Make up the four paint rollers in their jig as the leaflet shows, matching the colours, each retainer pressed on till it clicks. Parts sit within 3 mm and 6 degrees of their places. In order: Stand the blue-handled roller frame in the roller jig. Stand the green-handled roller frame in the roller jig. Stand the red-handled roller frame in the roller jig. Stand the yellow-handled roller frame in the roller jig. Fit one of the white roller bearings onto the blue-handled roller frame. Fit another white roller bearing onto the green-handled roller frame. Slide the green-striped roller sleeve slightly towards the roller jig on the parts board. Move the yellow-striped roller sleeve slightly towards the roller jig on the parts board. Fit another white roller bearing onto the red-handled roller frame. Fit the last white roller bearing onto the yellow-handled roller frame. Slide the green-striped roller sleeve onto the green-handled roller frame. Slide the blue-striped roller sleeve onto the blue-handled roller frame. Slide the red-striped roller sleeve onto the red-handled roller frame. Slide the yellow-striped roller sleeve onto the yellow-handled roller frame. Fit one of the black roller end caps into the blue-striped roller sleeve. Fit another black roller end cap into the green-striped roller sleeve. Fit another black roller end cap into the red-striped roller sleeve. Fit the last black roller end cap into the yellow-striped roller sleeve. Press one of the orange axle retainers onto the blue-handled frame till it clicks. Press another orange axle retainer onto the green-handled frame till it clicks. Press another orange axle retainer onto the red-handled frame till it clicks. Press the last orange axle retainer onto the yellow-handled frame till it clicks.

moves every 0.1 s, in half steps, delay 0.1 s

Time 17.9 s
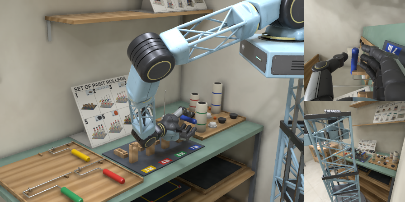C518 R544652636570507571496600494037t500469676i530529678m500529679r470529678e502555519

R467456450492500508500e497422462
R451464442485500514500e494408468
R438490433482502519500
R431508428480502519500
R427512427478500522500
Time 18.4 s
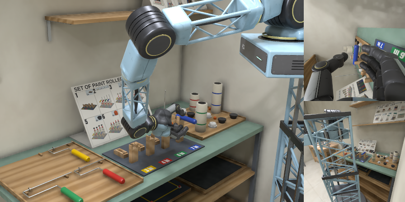C518 R532646619568523570485597482037t500469676i530529678m500529678r470529678e501536511

R429512427478500522500
R429512427478502522500
R429514427477502522500
R429514427477500522500
R429514429477500522500e501444506
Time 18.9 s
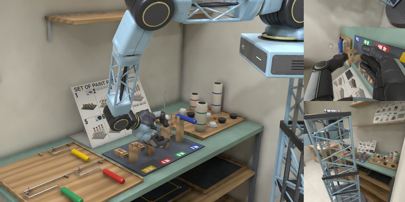C518 R512650599561550562467587463037t500469676i530529678m500529679r470529678e500516511

R429514427477502522500
R429514429477500522500
R429514429478500522500
R431514428478500522500
R431514426477500522500
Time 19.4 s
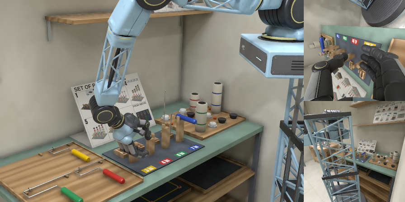C518 R493655579549572550451569447037t500469676i530529678m500529678r470529678e500502513

R429514429477502522500
R430514431477502522500
R429516429477500524500
R431516428477500524500
R431514428477500522500
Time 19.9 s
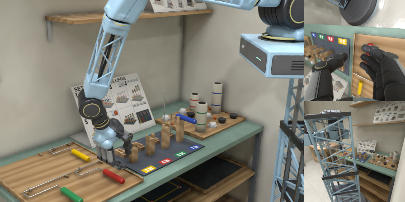C518 R474659558532589533439546436037t500469676i530529678m500529678r470529678e499494518

R431516428475500523500
R430518431475500523500
R429516429477500524500e490500527
R432516430477500524500e490502527
R433516428477500522500
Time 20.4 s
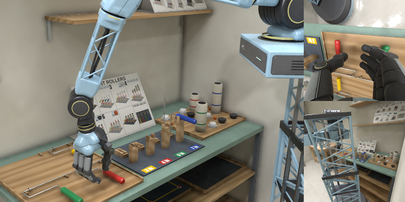C518 R454664538513598513432519429037t500469676i530529678m500529678r470529678e497492525

R439516436478500520500
R448514447482500519500
R462512462485500514500
R475508475490500511500
R487504489493500506500
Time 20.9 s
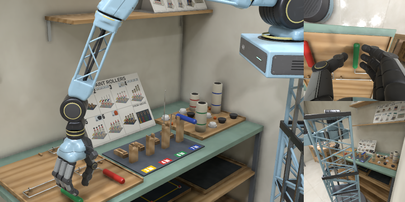C518 R440667523498600498431497428037t500469676i530529678m500529678r470529678e494495532

R497502495
hold
hold
hold
R500514502
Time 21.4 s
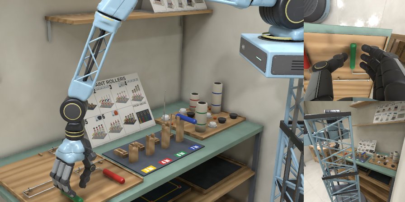C518 R439667522497600496431495428037t500469676i530529678m500529678r470529678e494496535

R500530502
R500540500
R502542500
R502534500
R500522502
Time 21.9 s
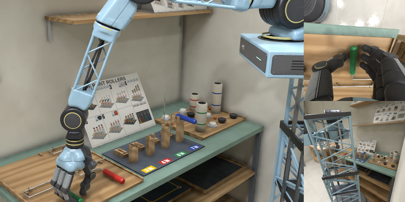C518 R439676522497600496431495428037t500469676i530529678m500529678r470529678e493503535

hold
R500502500
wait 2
Rt500503500i500497500m500495499r500496500
Rt500506500i500494500m500492499r500493500
Rt500509501i500491501m500489500r500490500
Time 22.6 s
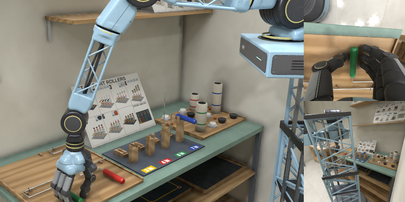C518 R439678522497600496431495428034t500470675i530527678m500527678r470527678e492505534

Rt500510500i500491500m500495500r500495500
R500502500t500504500i500495500m500496500r500495500
Rt500501500i500499500m500499500r500499500
Rt500507497i500497498m500494498r500495498
Rt500515494i500493497m500490497r500492497
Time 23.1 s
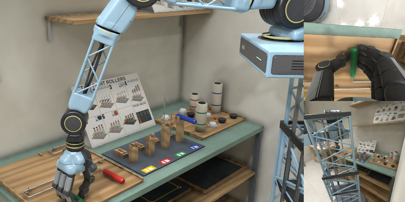C518 R439678522497600496431495428021t500476676i530519678m500520678r470520678e492505534

Rt500519492i500491497m500489496r500491497
Ri500493498
Ri500493498r500492497
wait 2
R500482500
R503458503502500500500
R512432514505500497500
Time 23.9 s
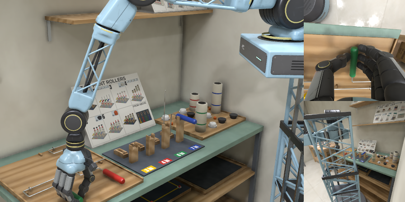C518 R439674522497600496431495428018t500478675i530517677m500519678r470518677e493501534

R525422525508500492500
R542438545515500484500
R559462564522500478500
R567476572527500475500
R567482574527500475500e516504447
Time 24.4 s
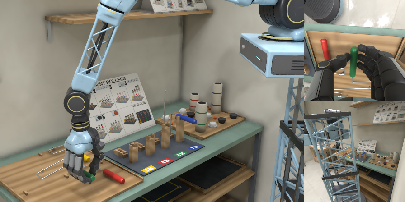C518 R450661534508599508432512428018t500478675i530517677m500519678r470518677e496489530

R568484576526500473500
R568486576528500473500
R568486578529500475500
R570486576529500475500
R570484576527500475500
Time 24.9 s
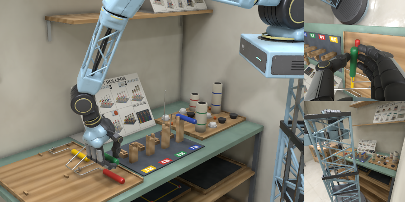C518 R468656555530590531438543435018t500478675i530517677m500519678r470518677e499491520

R570486576526500473500
R570488578528500473500
R568488578529500475500
R570488576527500475500
R570486578526500473500e501560477
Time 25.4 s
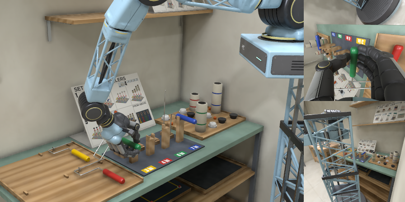C518 R487652576549571550451570448018t500478675i530517677m500519678r470518677e500500514

R570486578528500473500e503564477
R568488576529500475500e502564483
R570488576527500475500e501568487
R570488578527500475500
R570488576527500475500
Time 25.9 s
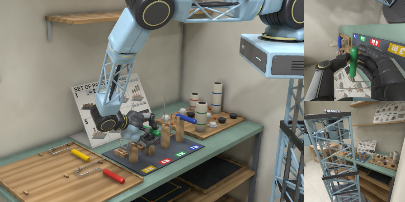C518 R506648597563545564469590468018t500478675i530517677m500519678r470519677e500515510

R570488578527500475500t500516494m500489496
R570488576525500475500
R567490574525500475500
R556500563522500480500
R543512549517500486500
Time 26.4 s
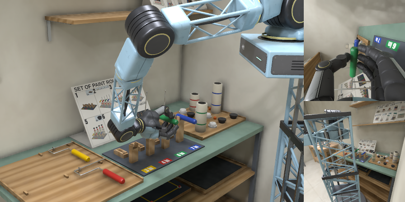C518 R524645618570514570491599490018t500478675i530517677m500519678r470519677e500535512

R525518527510498491500
R511520510
R502512501
R500504500500500500500
hold
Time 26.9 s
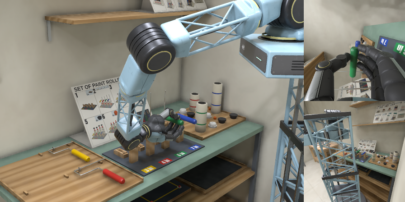C518 R529648623570506571496600496018t500478675i530517677m500519678r470519677e501547514

R500500500
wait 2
R500502500
R500506500
R502510500498500500500
R502510500e502508500
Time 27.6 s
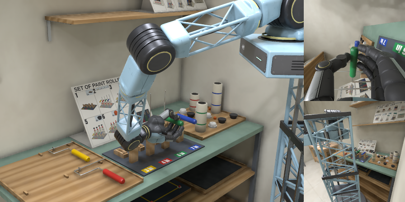C518 R529650623570506571496600495018t500478675i530517677m500519678r470519677e501548515

R500510500498500500500e502506500
R500510500e501510504
R500512500e499508506
R500512500e501510504
R498510500e501510504
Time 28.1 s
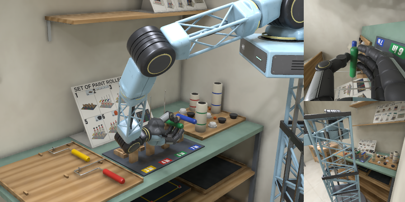C518 R529653622570507571496600494018t500478675i530517677m500519678r470519677e502550515

R499510502e499510506
R497510505e499510506
R497510505e499510506
R499510502e499508506
R500512500e501508504
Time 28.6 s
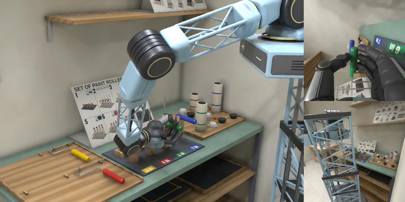C518 R528655623570507571496600495018t500478675i530517677m500519678r470518677e502553517

R500510500e502508501
R500506500e500506502
Re500502500
hold
hold
Rt500508498i500496499m500494498r500496499
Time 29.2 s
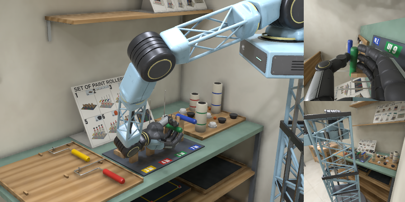C518 R528657623570507571496600494018t500478675i530517677m500519678r470518677e502554517

Rt500499500i500499500m500499500r500499500
Ri500501500m500501500r500501500
Ri500501500
Rt500500499i500502500m500501500r500501500
Rt500499500m500501500r500501500
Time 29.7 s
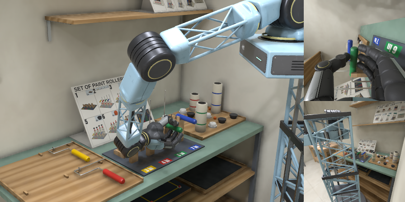C518 R528657623570507571496600494021t500476675i530519678m500520678r470520678e502554517

Rt500495500i500506500m500505500r500506500
Rt500492500i500509500m500509500r500508500
hold
Rt500497500m500504500
hold
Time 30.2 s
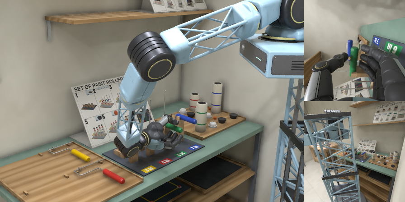C518 R528657623570507571496600494036t500469675i530527678m500529678r470527678e502554517

hold
R498500492
R495498479
R492492465r500501501
R490482457
R488464460497502503500r500501500
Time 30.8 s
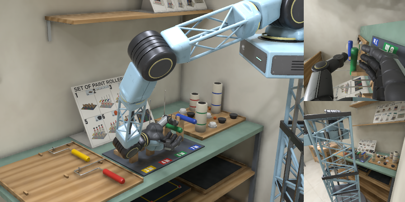C518 R527657619570507571496600494037t500469675i530528678m500529678r470528678e502553515

R484440467493502506500e497424470
R476438469488500511500
R466460461480500519500
R458480455475500525500
R454490456473502525500
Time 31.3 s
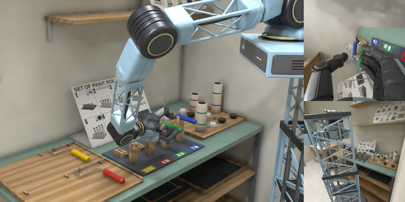C518 R521645609569520570487598485037t500469675i530528678m500529678r470529678e502532508

R456494455473502525500
R456494455474500527500
R456494455474500527500
R457494457474500527500
R457496457473500525500
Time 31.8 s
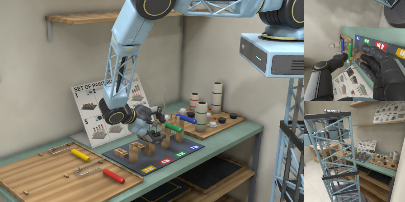C518 R509644596560552561465585462037t500469675i530528678m500529678r470529678e501506510

R459496457473502525500
R458496455474502527500
R457496457474500527500
R459498457473500525500
R459502457473500525500
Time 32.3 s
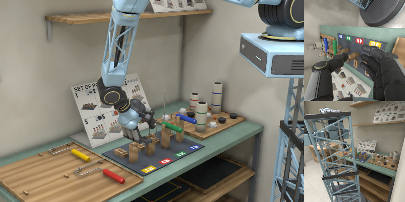C518 R497643583544577545447563444036t500469675i530528678m500529678r470529678e502485519

R459512457472500527500
R459522458472500527500
R459530458472500527500
R459540458472500527500
R457550457471500525500
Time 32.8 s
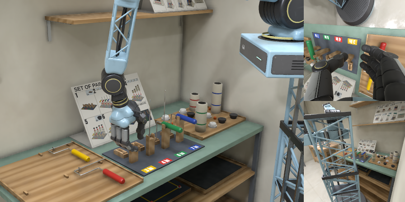C518 R486648571523594524435534432036t500469675i530528678m500529678r470529678e501473534

R457558459473500525500
R462562462475500525500
R469560466477500522500
R477546475481500517500
R486532483486500512500
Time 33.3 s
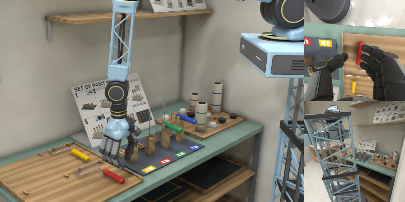C518 R474664559501600501431501427036t500469675i530529678m500529678r470529678e494482559

R491520490492500508500
hold
hold
hold
hold
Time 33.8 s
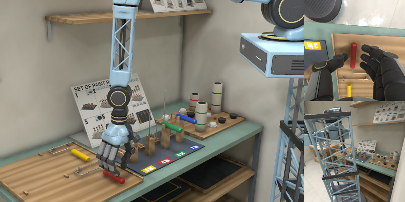C518 R472667557496600496431495428036t500469675i530528678m500529678r470529678e493484564

hold
R502514500
R502530500
R500540500
R500540500
